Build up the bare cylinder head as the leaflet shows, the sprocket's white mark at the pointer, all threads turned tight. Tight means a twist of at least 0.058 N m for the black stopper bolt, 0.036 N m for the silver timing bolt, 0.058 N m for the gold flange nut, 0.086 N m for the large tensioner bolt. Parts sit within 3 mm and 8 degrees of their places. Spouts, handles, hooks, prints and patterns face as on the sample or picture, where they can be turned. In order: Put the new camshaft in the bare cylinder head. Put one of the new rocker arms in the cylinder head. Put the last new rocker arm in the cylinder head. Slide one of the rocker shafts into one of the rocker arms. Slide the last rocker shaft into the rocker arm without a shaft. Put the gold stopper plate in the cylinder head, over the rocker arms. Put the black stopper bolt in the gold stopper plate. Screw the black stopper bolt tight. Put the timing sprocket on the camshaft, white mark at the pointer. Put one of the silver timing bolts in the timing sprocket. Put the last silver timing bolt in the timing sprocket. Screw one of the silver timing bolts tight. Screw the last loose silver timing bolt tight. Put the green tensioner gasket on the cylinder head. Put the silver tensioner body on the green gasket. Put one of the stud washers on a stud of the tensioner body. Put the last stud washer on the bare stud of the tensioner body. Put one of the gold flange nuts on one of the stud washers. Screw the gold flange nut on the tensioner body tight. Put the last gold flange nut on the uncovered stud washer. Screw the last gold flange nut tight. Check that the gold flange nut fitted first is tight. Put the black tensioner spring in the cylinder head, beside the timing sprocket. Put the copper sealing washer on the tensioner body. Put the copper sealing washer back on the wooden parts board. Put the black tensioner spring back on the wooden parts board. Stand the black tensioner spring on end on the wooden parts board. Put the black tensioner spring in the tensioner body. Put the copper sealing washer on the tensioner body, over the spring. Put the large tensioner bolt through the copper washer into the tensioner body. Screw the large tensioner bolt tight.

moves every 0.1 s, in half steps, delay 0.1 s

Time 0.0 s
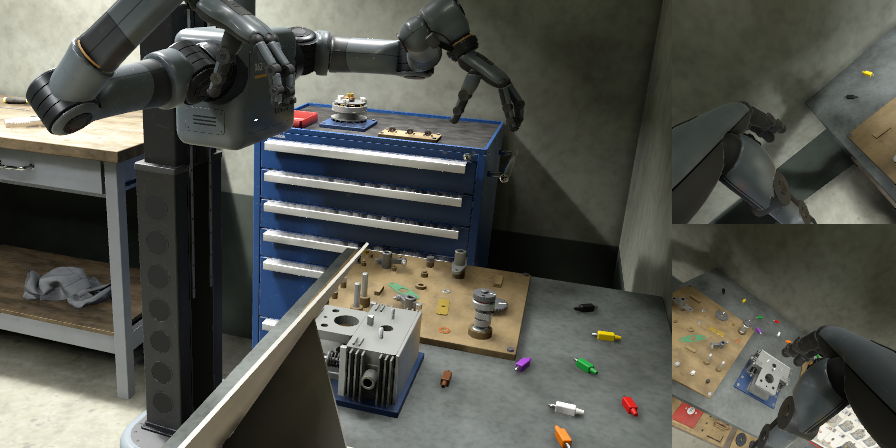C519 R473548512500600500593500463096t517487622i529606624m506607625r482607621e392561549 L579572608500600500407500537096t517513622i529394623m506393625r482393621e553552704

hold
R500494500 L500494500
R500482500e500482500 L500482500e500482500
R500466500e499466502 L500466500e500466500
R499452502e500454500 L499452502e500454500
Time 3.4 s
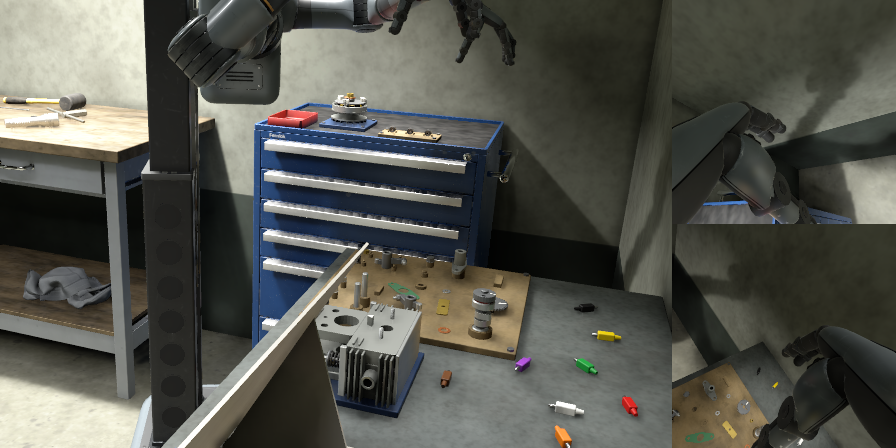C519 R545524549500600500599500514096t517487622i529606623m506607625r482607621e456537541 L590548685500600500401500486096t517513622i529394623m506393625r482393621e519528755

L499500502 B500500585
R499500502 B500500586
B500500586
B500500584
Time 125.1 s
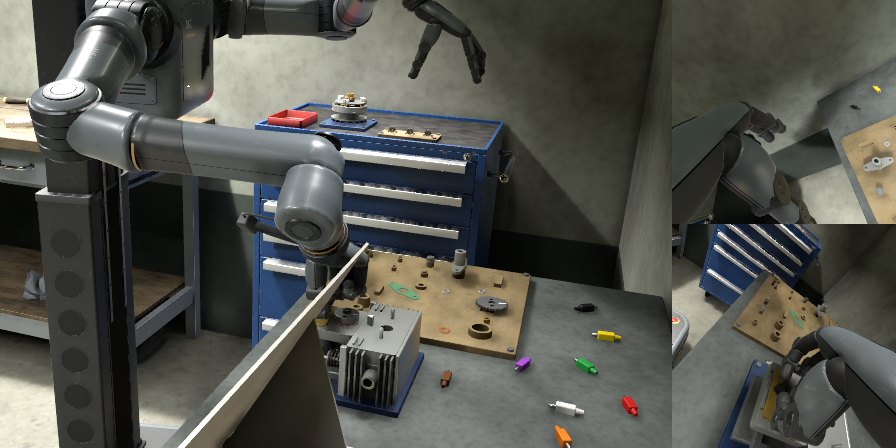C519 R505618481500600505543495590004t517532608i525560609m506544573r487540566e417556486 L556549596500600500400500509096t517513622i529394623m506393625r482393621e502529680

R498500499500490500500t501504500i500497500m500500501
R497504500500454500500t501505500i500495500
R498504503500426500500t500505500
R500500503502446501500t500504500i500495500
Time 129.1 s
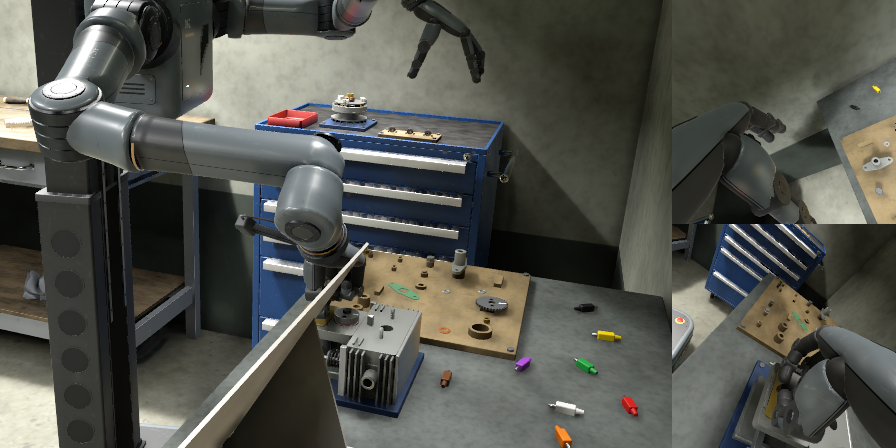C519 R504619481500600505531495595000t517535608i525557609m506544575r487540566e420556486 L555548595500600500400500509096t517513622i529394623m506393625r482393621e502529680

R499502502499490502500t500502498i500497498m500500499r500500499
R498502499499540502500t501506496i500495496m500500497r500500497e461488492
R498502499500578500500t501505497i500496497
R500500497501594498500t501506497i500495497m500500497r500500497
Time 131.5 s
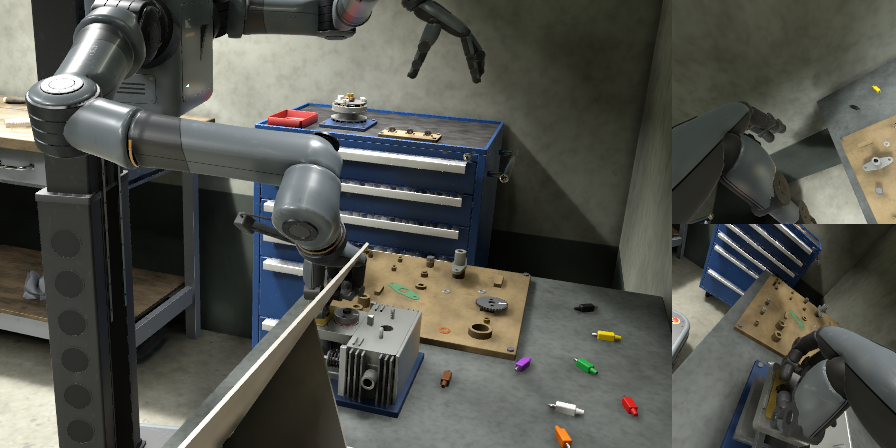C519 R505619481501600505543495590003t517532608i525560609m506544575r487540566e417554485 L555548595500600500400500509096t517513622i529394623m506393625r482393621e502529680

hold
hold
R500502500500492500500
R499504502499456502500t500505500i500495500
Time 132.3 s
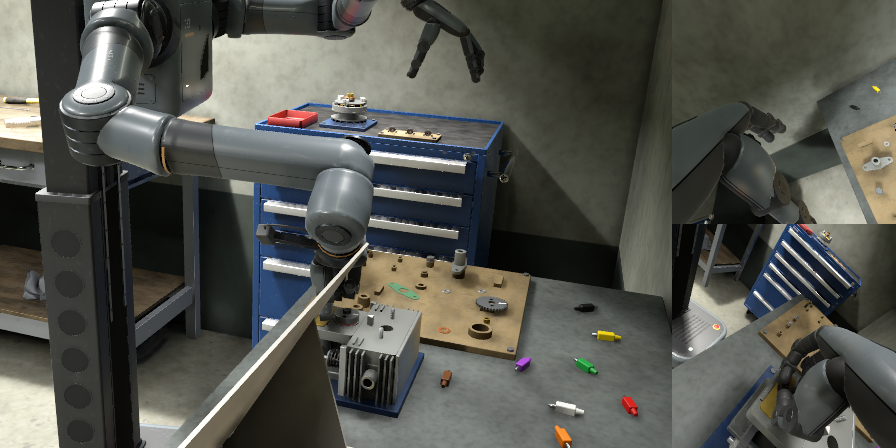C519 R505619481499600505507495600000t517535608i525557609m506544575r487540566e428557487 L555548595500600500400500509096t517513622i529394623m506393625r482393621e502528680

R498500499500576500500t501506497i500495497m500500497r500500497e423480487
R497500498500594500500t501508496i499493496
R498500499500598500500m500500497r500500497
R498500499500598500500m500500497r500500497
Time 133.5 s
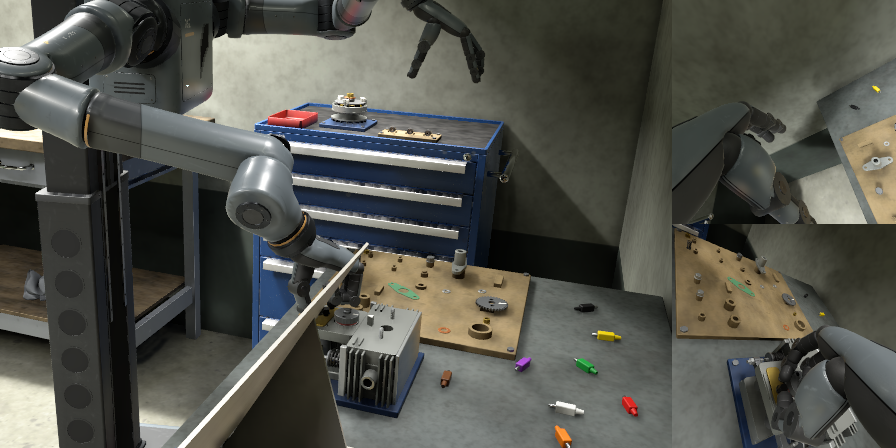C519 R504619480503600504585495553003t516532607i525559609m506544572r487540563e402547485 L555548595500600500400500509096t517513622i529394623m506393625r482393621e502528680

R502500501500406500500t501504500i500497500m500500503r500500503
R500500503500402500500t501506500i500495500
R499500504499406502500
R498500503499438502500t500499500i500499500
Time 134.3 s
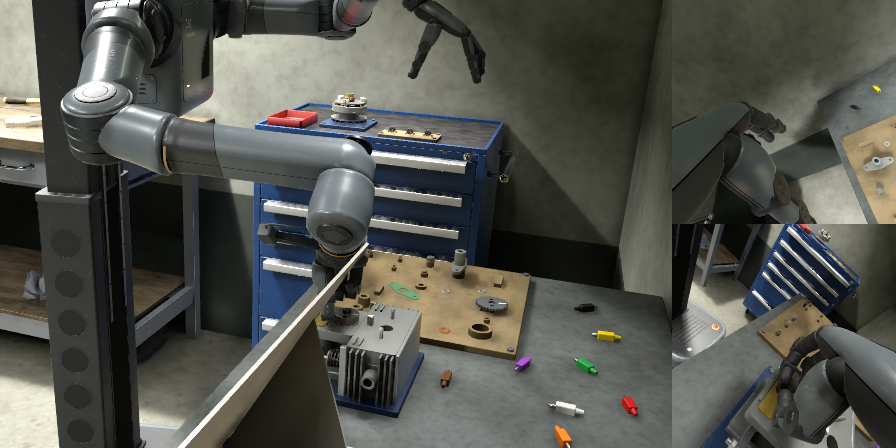C519 R505619481499600505517495598000t517535607i525556609m506544574r487540565e425555486 L556549596500600500400500509096t517513622i529394623m506393625r482393621e502529680

R497500498500598500500t502506498i500495497m500500497r500500497
R500502497500596500500t502507497i500494496m500500497r500500497
R498502499501590498500t502505498i500495497e428442498
R499500502501556498500t500502499i500498499m500500501r500500501
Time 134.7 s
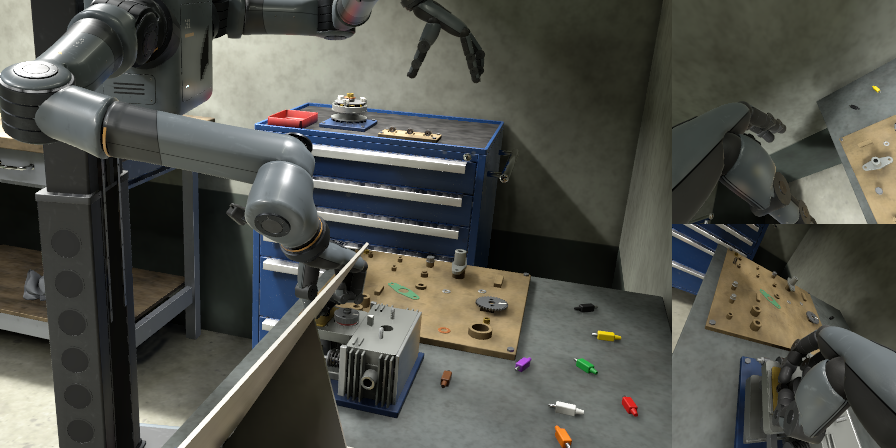C519 R505619480501600504577496564000t517535607i525557609m506544570r487540561e406549484 L555548595500600500400500509096t517513622i529394623m506393625r482393621e502529680

R499498502501520498500t500499500i500501500m500500502r500500502
Rt500498500
R502498501500492500500t500497500i500502500
R500498500499460502500i500502500
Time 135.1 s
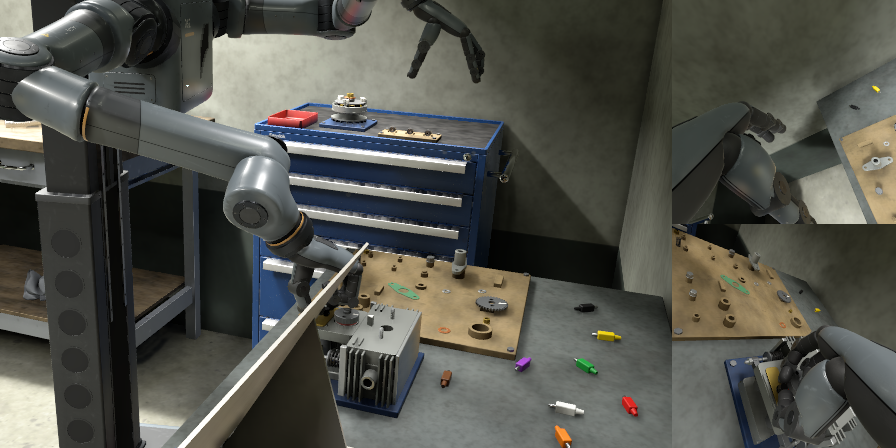C519 R504619480503600504590495543000t516534607i525558609m506544571r487540562e401543484 L555548595500600500400500509096t517513622i529394623m506393625r482393621e502528680

R502498501500428500500
R503498502501410498500t501500500i500502500m500500502r500500502
R503500502500406500500t501504501i500497500m500500504r500500504
R500502503499402502500t501505501i500495500
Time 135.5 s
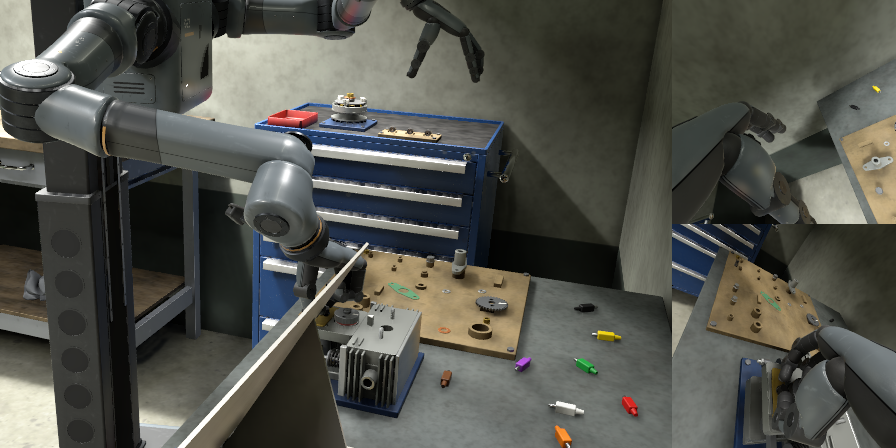C519 R505619480502600505563495577003t516532607i525560609m506544571r487540563e410551485 L555548595500600500400500509096t517513622i529394623m506393625r482393621e502528680

R498500503499404502500t500505500
R499500502500438500500t500500499i500499499
R500502500500484500500t501503498i500497498m500500499r500500499
R500502500499536502500t501506497i499494496m500500497r500500497e467488491
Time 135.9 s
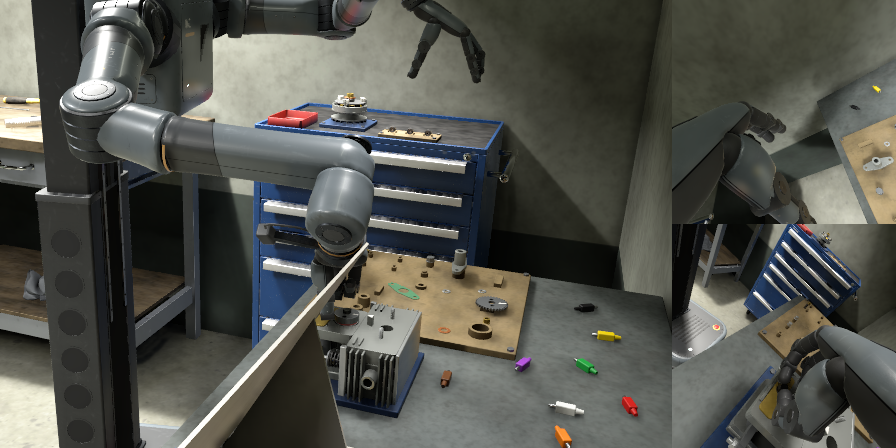C519 R505619481499600506507495600000t517535608i525557609m506544575r487540566e428556486 L555548596500600500400500509096t517513622i529394623m506393625r482393621e502528680

R498500499499576502500
R497500498500594500500t501507497m500500497r500500497
R498500496500596500500t502507497m500500497r500500497
R500502497500596500500m500500497r500500497
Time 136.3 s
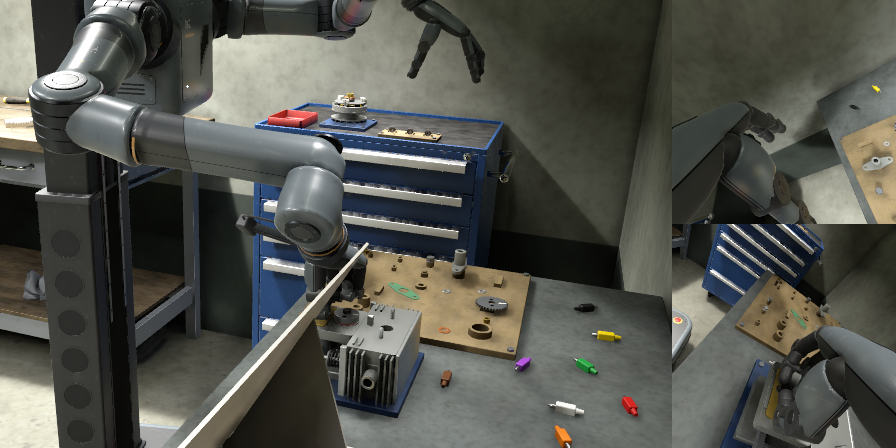C519 R505619481500600505550495587000t516535607i525557609m506544572r487540563e415552484 L555548595500600500400500509096t517513622i529394623m506393625r482393621e502529680

R500500497501592498500t502505498i500495497
R500500500501556498500t500502499i500498499m500500501r500500501
R502498501501520498500t500499500i500501500m500500502r500500502
R502498501t500498500e498490499
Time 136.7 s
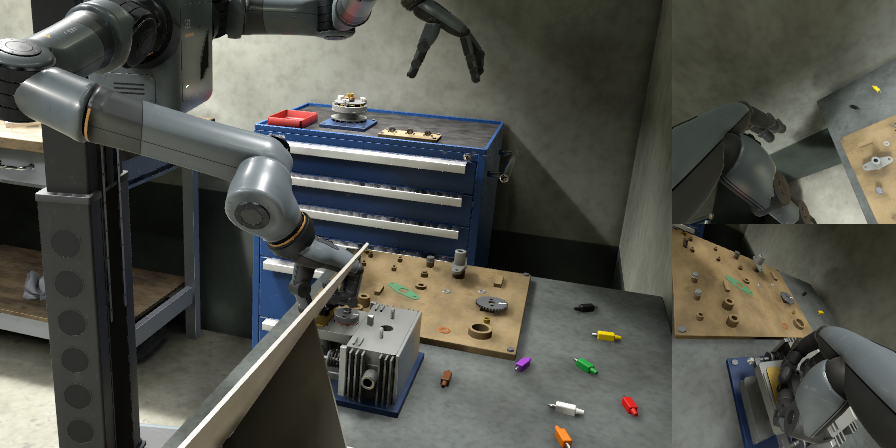C519 R504619480503600504590495544000t516535607i525557609m506544569r487540561e401543484 L555548596500600500400500509096t517513622i529394623m506393625r482393621e502529680

R500498500500492500500t500498500i500503500
R500500500499460502500
R502498501498428499500i500502500m500500501r500500501
R503498502500410500500t501500500m500500502r500500502
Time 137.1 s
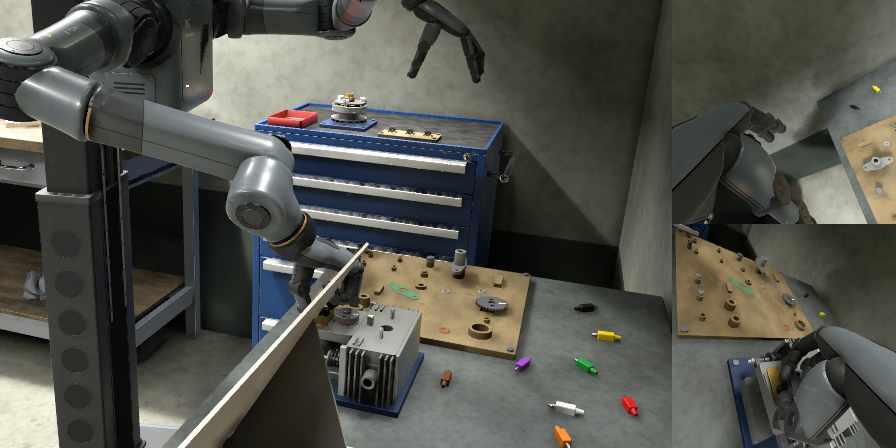C519 R504619480502600504585496553002t516533607i525559609m506544571r487540562e403544484 L555548596500600500400500509096t517513622i529394623m506393625r482393621e502529680

R502500501500412500500m500500503r500500503
R502498501500444500500r500500503
Rt501499500m500500502
hold
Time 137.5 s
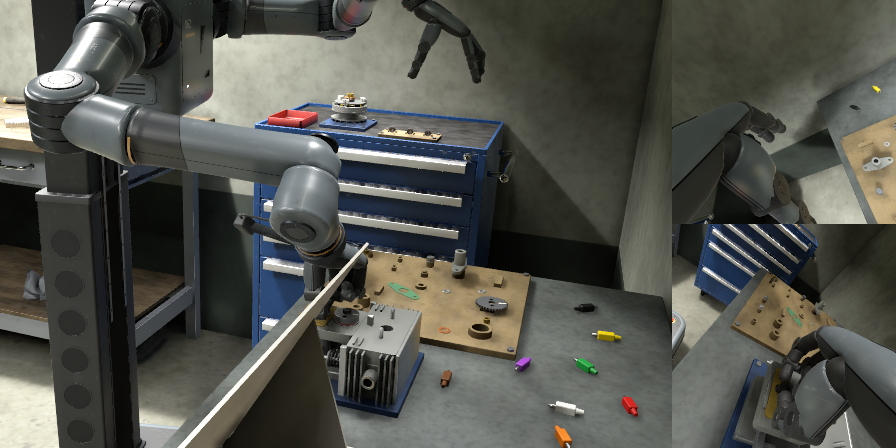C519 R505619481501600506543495590003t517533607i525560609m506544574r487540565e417553485 L556549595500600500400500509096t517513622i529394623m506393625r482393621e502529680

hold
hold
hold
R500504503500458500500t500505500i500495500
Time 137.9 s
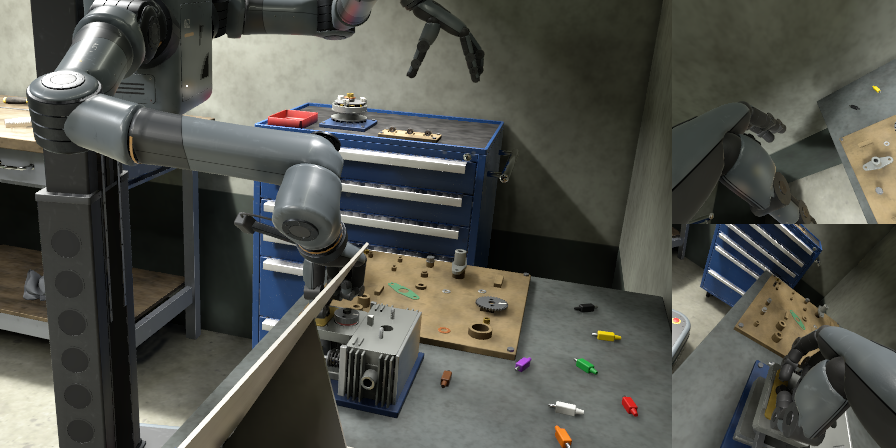C519 R505619481500600505542495590003t517532607i525560609m506544575r487540566e417553485 L555548596500600500400500509096t517513622i529394623m506393625r482393621e502529680

R498504503500422500500
R503502502500438500500t500504501i500495500
R502502501499484502500t500499500i500499499
R500502500499536502500t500502499i500497498m500500499r500500499e466488493
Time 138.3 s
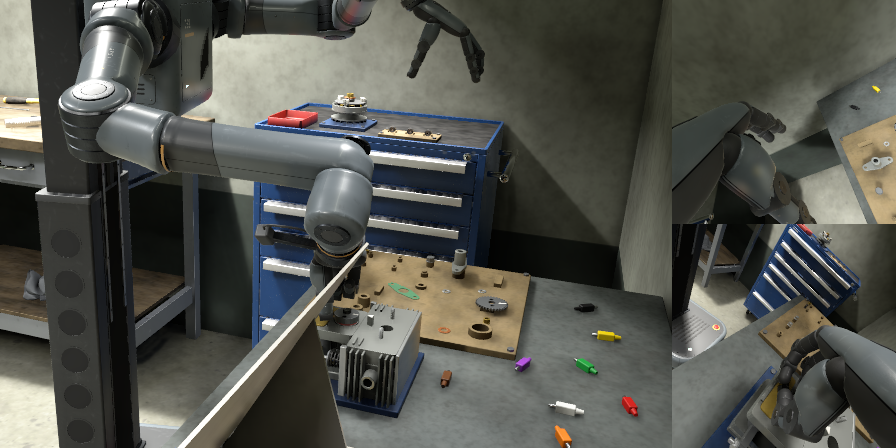C519 R504619481499600505507495600000t517535608i525557609m506544575r487540566e428556486 L555548595500600500400500509096t517513622i529394623m506393625r482393621e502529680

R500502497500576500500t501505497i500494496m500500497r500500497
R500500497500594500500t501507497i500494497
R500500497501596498500m500500497r500500497
R500502497501598498500t501507498i499493497m500500497r500500497e413446495
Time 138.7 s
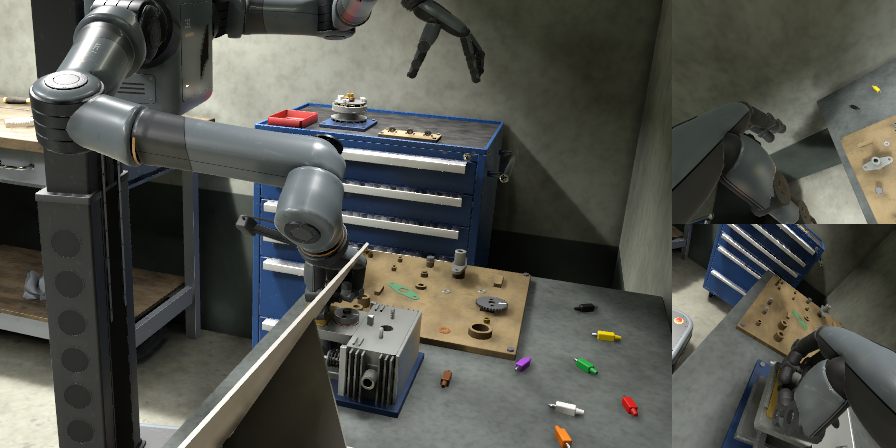C519 R505619481500600505549496587000t517535607i525556608m506544572r487540564e416552485 L555548595500600500400500509096t517513622i529394623m506393625r482393621e502529680

R500500497500592500500t501505498i499495497m500500498r500500498
R501500498501556498500t501501499i500498499m500500501r500500501
R503500500t500499500i500500499m500500502r500500502
R503498500t500498500i500502500
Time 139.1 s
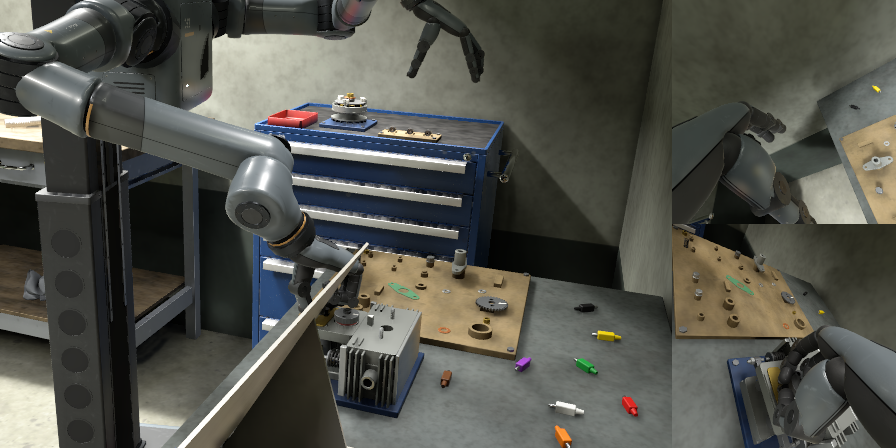C519 R504619480503600504590496544000t516535607i525556609m506544570r487540562e402541484 L555548596500600500400500509096t517513622i529394623m506393625r482393621e502529680

R500498500500492500500t500498500i500503500
R500498500499462502500
R502500501499428502500i500502500
R502500504500410500500m500500502r500500502
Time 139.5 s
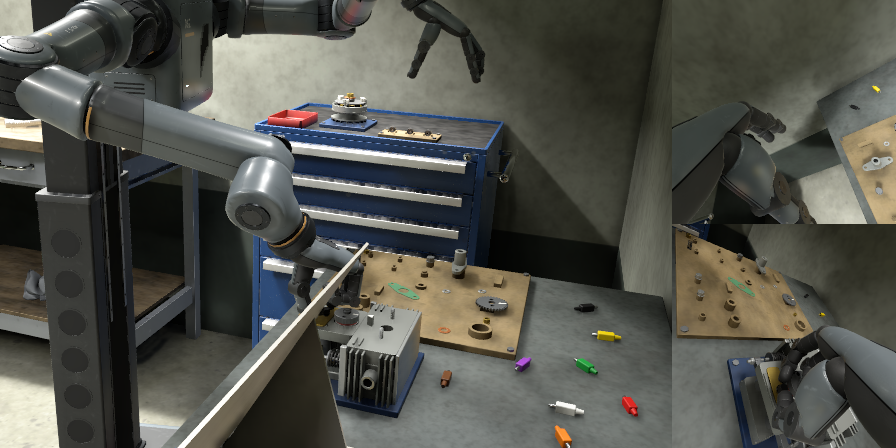C519 R504619480503600504585495553002t517533607i525558608m506544572r487540563e403544484 L555548595500600500400500509096t517513622i529394623m506393625r482393621e502529680

R500500503500406500500t501503501i500498501m500500503r500500504
R500500503500402500500t501505501i500496501m500500503r500500503
R500500503499406502500i500495500
R499500502499440502500t500500499i500499500
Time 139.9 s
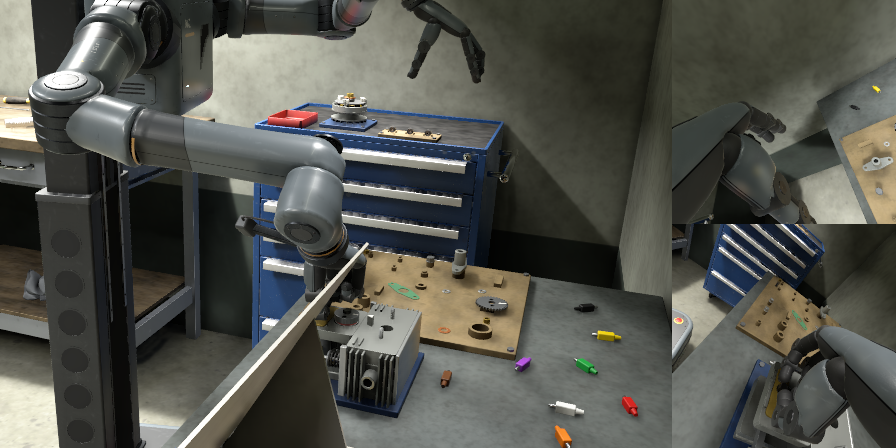C519 R505619481500600506532495595000t517535608i525557609m506544574r487540566e421554485 L555548595500600500400500509096t517513622i529394623m506393625r482393621e502529680

R499502502499484502500t501502498i500497498m500500499r500500499
R497504500499536502500t501505497i500495497m500500497r500500497e467488491
R497502498500576500500t501504498i500497498
R497500498500594500500m500500497r500500497
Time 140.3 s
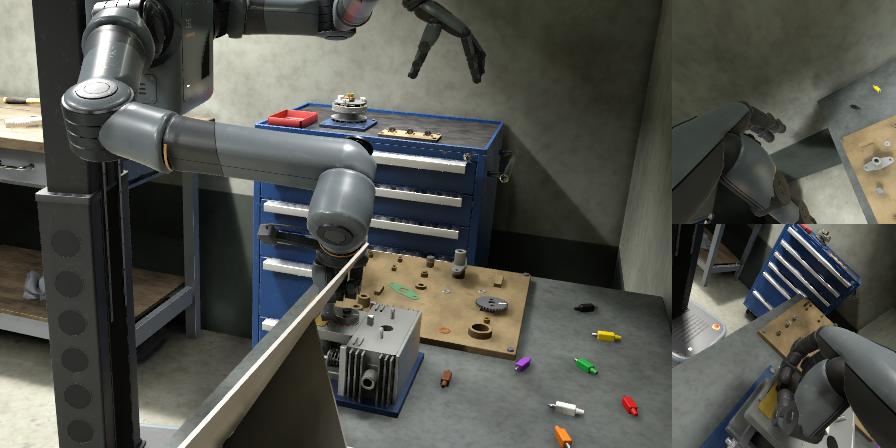C519 R505619481499600505517495598000t517535607i525556609m506544574r487540565e426554486 L556549596500600500400500509096t517513622i529394623m506393625r482393621e502529680

R497500498500598500500m500500497r500500497
R500500497501598498500t501505498i500496497m500500497r500500497e413444495
R498500499501592498500t501504499i500496498
R500498500501558498500t500501500i500499500m500500501r500500501
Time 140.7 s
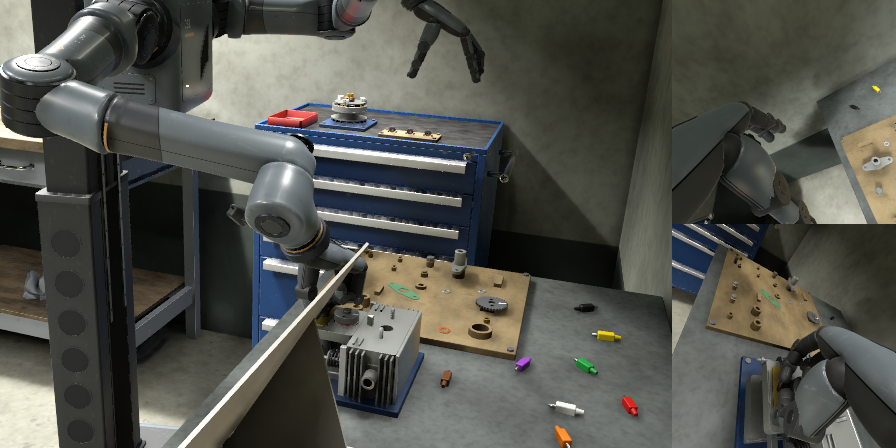C519 R505619480502600505577496564000t517535607i525557609m506544570r487540561e407546484 L555548595500600500400500509096t517513622i529394623m506393625r482393621e502529680

Rt500499500i500501500m500500502r500500502
R502498501t500498500
R500498500500492500500t500498500i500503500
R500498500499460502500t500498500
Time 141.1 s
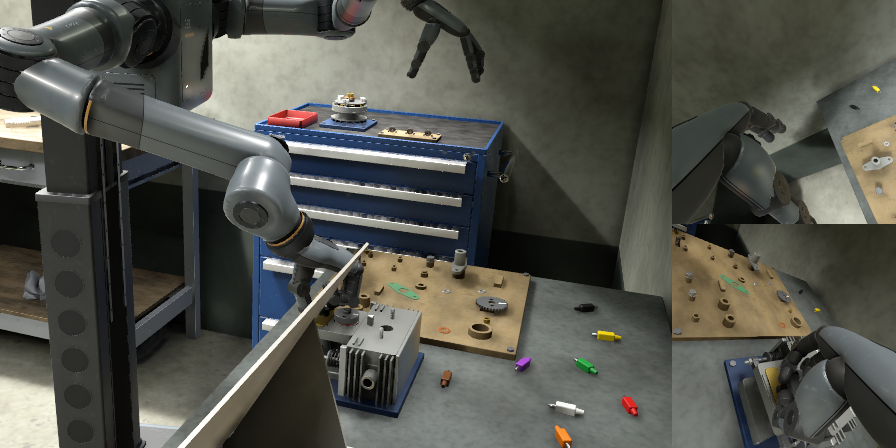C519 R505619480503600504590495543000t517534607i525557609m506544571r487540563e402540484 L555548595500600500400500509096t517513622i529394623m506393625r482393621e502529680

R500500503500428500500i500502500m500500501r500500501
R502500504501410498500t501500500m500500502r500500502
R502500501500406500500t501504500i500497500m500500504r500500504
R502500501499402502500t501505500i500495500
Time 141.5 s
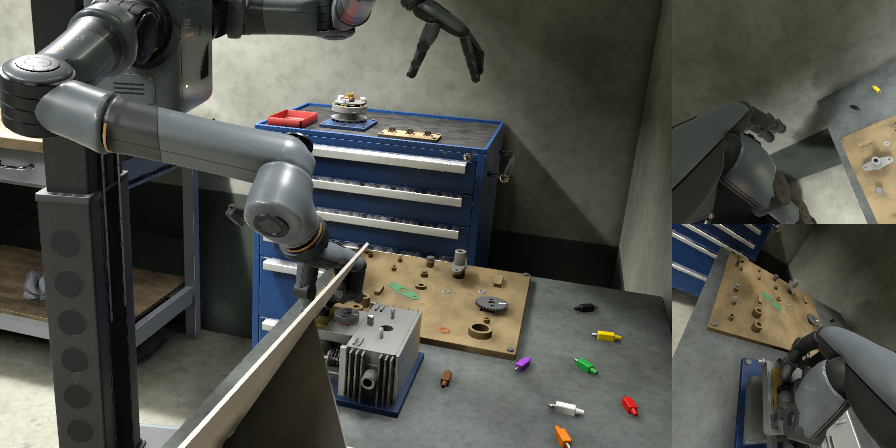C519 R504619481502600505563495577003t517532607i525560609m506544572r487540564e411549484 L555548595500600500400500509096t517513622i529394623m506393625r482393621e502529680

R499500504499406502500t500505500
R499500504499438502500t500500499i500499499
R499502502499484502500t501503498i500497497m500500498r500500498e519496501
R498502499500536500500t501506496i499495496m500500497r500500497
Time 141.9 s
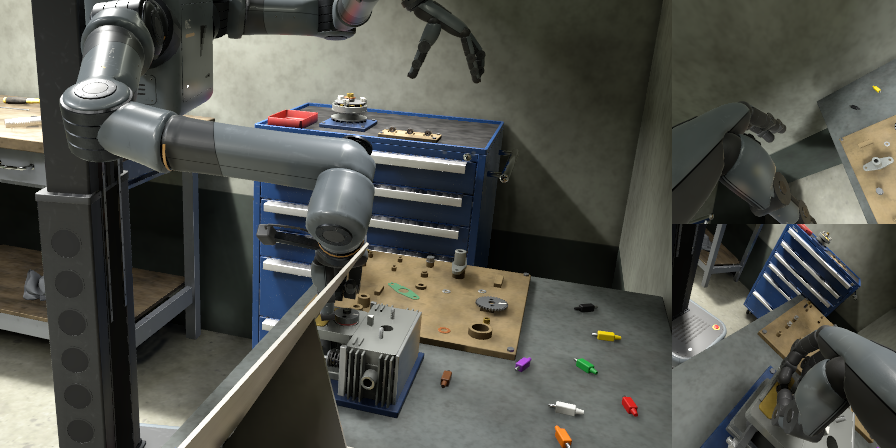C519 R505619481498600505507495600000t517535608i525556609m506544575r487540567e428555486 L555548595500600500400500509096t517513622i529394623m506393625r482393621e502529680

R497500498500576500500t501506498i500496498m500500497r500500497
R497500498500594500500t501505498m500500497r500500497
R498500499500598500500m500500497r500500497
R498500499500598500500t502506497i500495497m500500497r500500497e416442494
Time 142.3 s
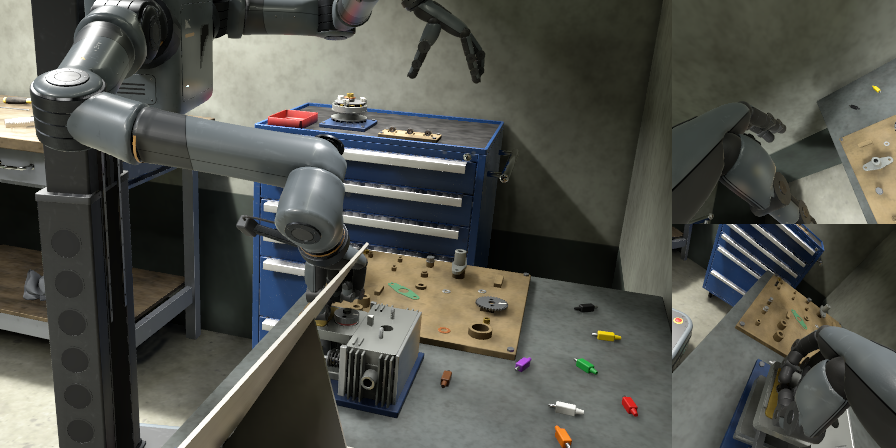C519 R505619481500600505549495587000t517535607i525557608m506544571r487541563e416551484 L555548595500600500400500509096t517513622i529394623m506393625r482393621e502529680

R498500499500590500500t501505498
R499500502501558498500t500502499i500498499m500500501r500500501
R499498502t500499500i500501500m500500502r500500502
Rt500498500i500502500
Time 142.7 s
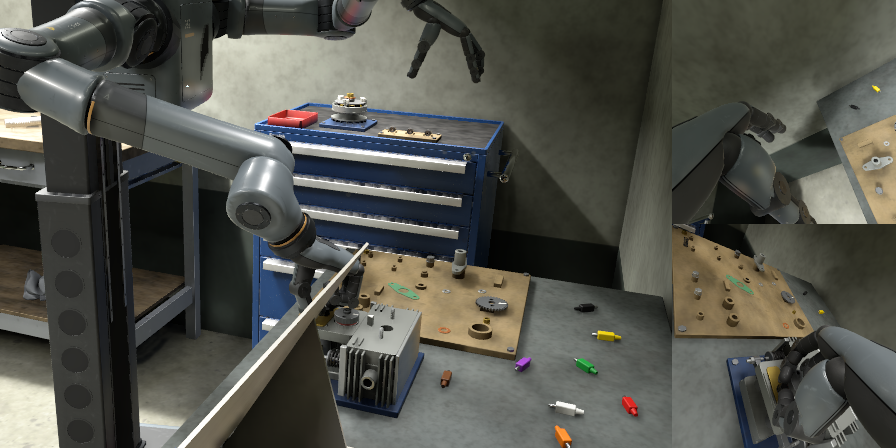C519 R504619480503600504590496544000t516535607i525557608m506544569r487540561e403539483 L555548596500600500400500509096t517513622i529394623m506393625r482393621e502529680

R501498498500492500500t500498500i500503500
R500498500500460500500t500498500
R502498501500428500500m500500501r500500501
R502498504500410500500i500501501m500500503r500500503e575552501
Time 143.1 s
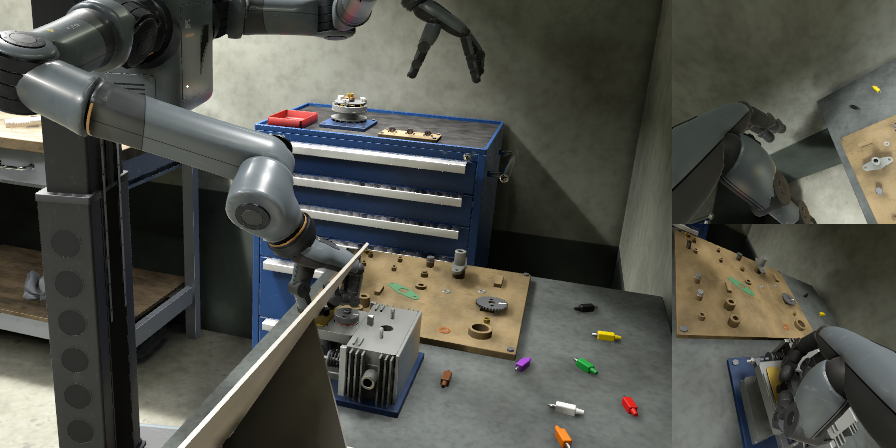C519 R504619480503600505585495553002t516533607i525559608m506544571r487541562e404542484 L555548595500600500400500509096t517513622i529394623m506393625r482393621e502529680

R503500502500414500500t501500501
R502498501500444500500m500500503r500500503
hold
hold
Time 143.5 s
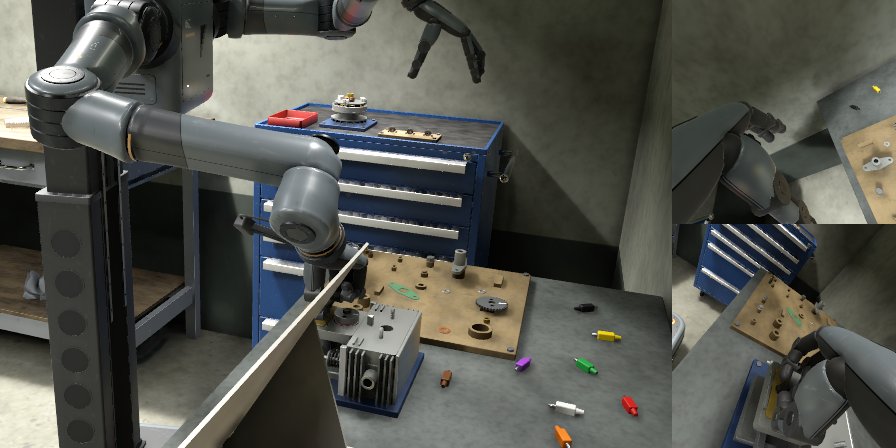C519 R505619481501600506544494590003t517532607i525560609m506544574r487540566e417551484 L556549595500600500400500509096t517513622i529394623m506393625r482393621e502529680

hold
R500500500500500500500
hold
R502502501500476500500t500505500i499495500
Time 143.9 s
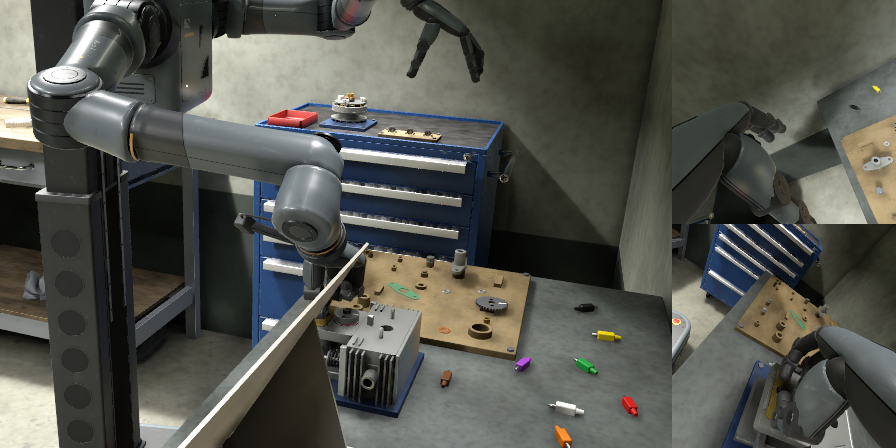C519 R504619481500600506542495590003t517533608i525560609m506544575r487540567e418551484 L555548595500600500400500509096t517513622i529394623m506393625r482393621e502529680

R499502502497436500500
R500502503498430499500t500499500i499495500
R503502502500462500500t500500499i500498499
R502502501500512503500t501504498i500496497m500500499r500500499
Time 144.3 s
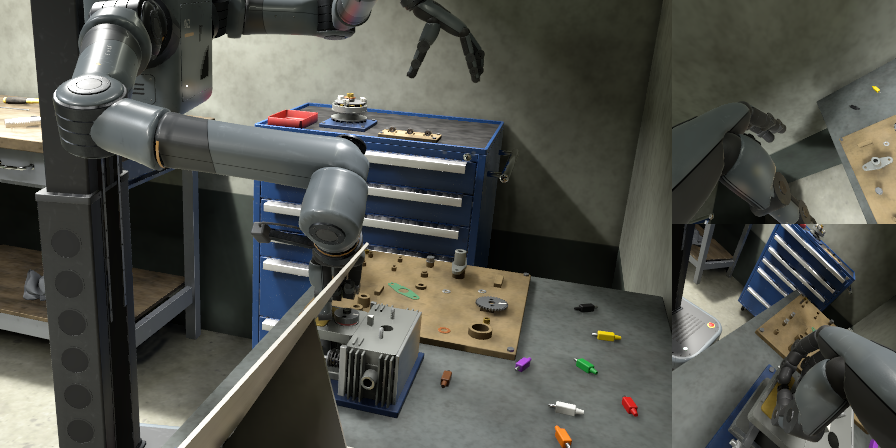C519 R504619481499600505510495599000t517535608i525556610m506544575r487540567e427554486 L555548595500600500400500509096t517513622i529394623m506393625r482393621e502529680

R500502497499560502500t501508497i499494496m500500497r500500497e444484490
R498500496500586500500t501508496
R497500498501596498500m500500497r500500497e405460489
R497502498501596498500i500493496m500500497r500500497
